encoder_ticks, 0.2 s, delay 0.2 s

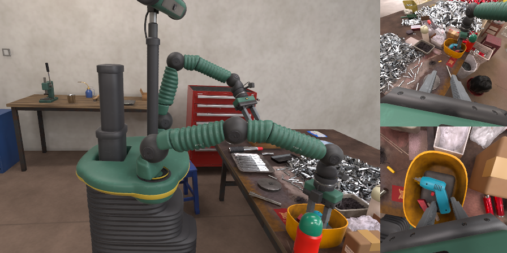R joints 18 63 10 43 -8 73 139, 649 -342 81, 2 2 -100, 50 -87 -1, 41. L joints 21 5 17 107 47 54 89, 522 73 322, 38 -59 -72, -88 -48 -7, 40. Torso joints 485. Base. Camera 157 -1072 636, 4 96 -28, 100 -3 5
2256,2766,2163,2540,1959,2880,3626,41,2282,2103,2240,3265,2580,2665,3062,40,485,0,0,2048

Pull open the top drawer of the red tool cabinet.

2256,2755,2163,2529,1962,2902,3624,41,2281,2099,2238,3264,2566,2667,3084,40,485,0,0,2048
